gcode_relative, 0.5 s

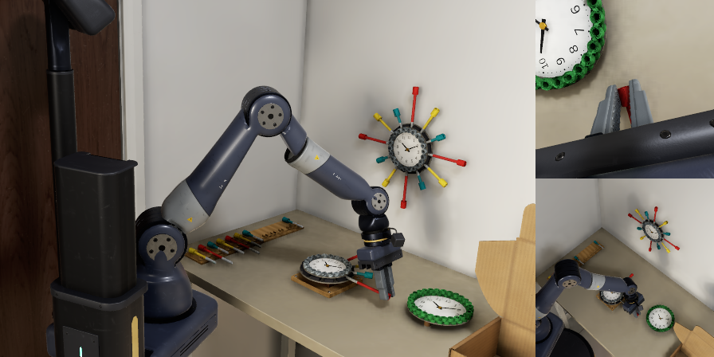R 316 -465 842, -12 -30 -95, -92 38 0, 14. Camera -1163 -767 1607, 88 37 -31, 40 -92 4

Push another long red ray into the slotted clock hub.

G91 G1 X5.2 Y12.1 Z1.5 A0.0 B0.0 C0.0 S9.2
